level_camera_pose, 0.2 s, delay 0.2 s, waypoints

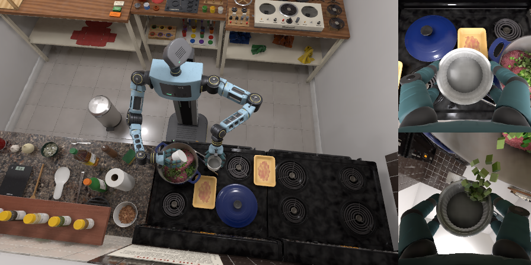R -134 1273 333, 99 12 3, -9 48 87, 78, tips 19 -47 131, 19 48 131, -19 46 131, -19 -45 131. L 85 1281 307, -7 79 -61, -99 0 12, 75, tips 19 46 131, 19 -45 131, -19 -45 131, -19 45 131. Base. Camera 1490, -1 93 37, 100 1 0
R466818333599512503491548587078t500500500i500500500m500500500r500500500 L521820327493579439401500512075t500500500i500500500m500500500r500500500 B500500500

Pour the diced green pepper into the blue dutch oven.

R465818333600502499500544590065t500531495i501454491m501455489r501544489 L521820327493579439401500512061t500467495i500547488m500548487r500452487 B499500500
